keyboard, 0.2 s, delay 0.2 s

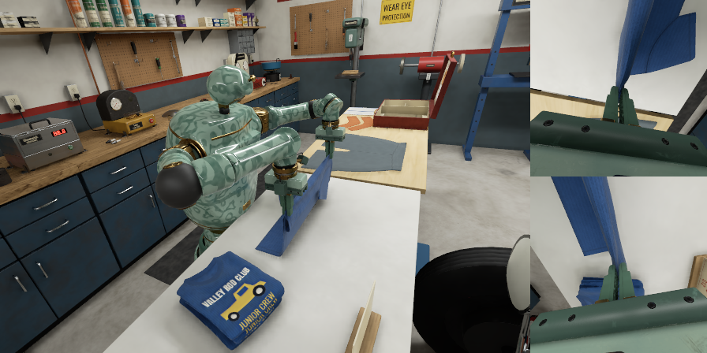R 29 451 658, 0 100 0, 88 0 -48, 4. L 236 453 1047, 0 100 -1, -88 1 48, 4. Base. Camera 631, -4 45 89, 100 8 0

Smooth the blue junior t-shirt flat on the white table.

R> a3 r4 w2 x2 L> a3 r4 w1 x1
